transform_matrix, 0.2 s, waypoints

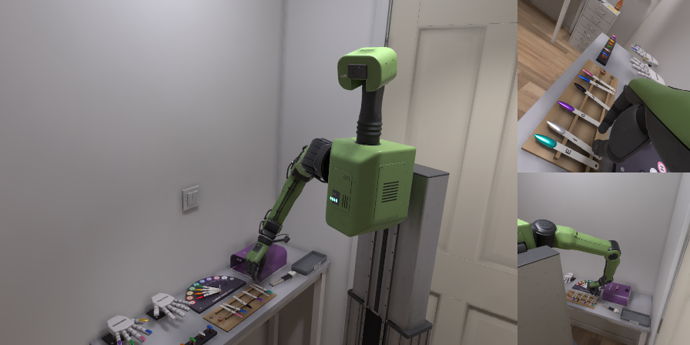R 113 -483 71, 5 2 -100, 94 35 5, 4, tips 15 32 124, 16 58 125, 6 44 71, -10 40 64. Base. Camera 802 750 902, -47 -84 -26, -88 48 3
matrix: -0.350 0.936 0.048 0.113 0.937 0.350 0.018 -0.483 0.000 0.051 -0.999 0.071; gripper: 0.004; thumb: 0.015 0.032 0.124; index: 0.016 0.058 0.125; middle: 0.006 0.044 0.071; ring: -0.010 0.040 0.064
base: 0.000 0.000 0.000

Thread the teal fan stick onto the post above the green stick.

matrix: -0.354 0.929 0.108 0.093 0.931 0.361 -0.053 -0.483 -0.088 0.082 -0.993 0.052; index: 0.015 0.060 0.124; middle: 0.006 0.043 0.071
